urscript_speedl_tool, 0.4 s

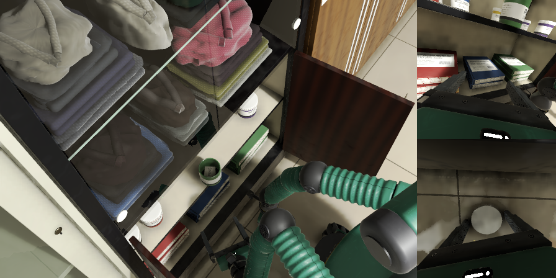R 93 1844 647, 1 100 0, 40 0 91, 96. L -81 1583 537, -37 31 88, 92 0 39, 110. Base. Camera 1858, -7 87 49, 100 8 0

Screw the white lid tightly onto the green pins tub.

speedl(in_tool([0.000, 0.000, 0.001, 0.00, 0.00, 0.00]), a=5) # right
rq_move(126) # right
speedl(in_tool([0.000, 0.000, 0.000, 0.00, 0.00, 0.00]), a=5) # left
rq_move(1) # left
set_base([0.000, 0.000, 0.000])
